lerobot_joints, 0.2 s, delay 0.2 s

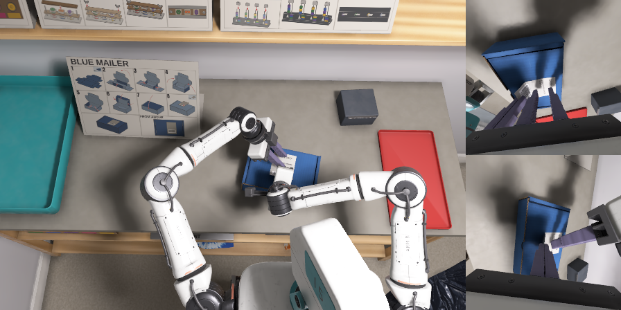R joints 121 -2 -109 106 84 -79 28, 449 38 905, 56 -11 -82, 81 -15 57, 0. L joints 110 28 -114 80 139 -63 116, 510 36 902, -10 -52 -85, 98 -19 0, 27. Torso joints 258. Base. Camera 8 183 2127, 39 1 -92, 4 -100 1
{"right_j1.pos": 121.3, "right_j2.pos": -2.3, "right_j3.pos": -108.9, "right_j4.pos": 105.8, "right_j5.pos": 83.8, "right_j6.pos": -78.7, "right_j7.pos": 28.1, "right_grip.pos": 0, "left_j1.pos": 109.9, "left_j2.pos": 28.2, "left_j3.pos": -114.1, "left_j4.pos": 80.1, "left_j5.pos": 138.9, "left_j6.pos": -63.0, "left_j7.pos": 115.8, "left_grip.pos": 21, "t1.pos": 257.5, "forward.pos": 0.0, "left.pos": 0.0, "turn_left.pos": 0.0}

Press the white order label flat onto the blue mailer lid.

{"right_j1.pos": 120.9, "right_j2.pos": -2.3, "right_j3.pos": -109.2, "right_j4.pos": 105.9, "right_j5.pos": 83.4, "right_j6.pos": -78.5, "right_j7.pos": 28.5, "right_grip.pos": 1, "left_j1.pos": 107.5, "left_j2.pos": 27.2, "left_j3.pos": -114.3, "left_j4.pos": 80.5, "left_j5.pos": 137.6, "left_j6.pos": -60.2, "left_j7.pos": 116.1, "left_grip.pos": 21, "t1.pos": 257.4, "forward.pos": -0.1, "left.pos": 0.0, "turn_left.pos": 0.0}
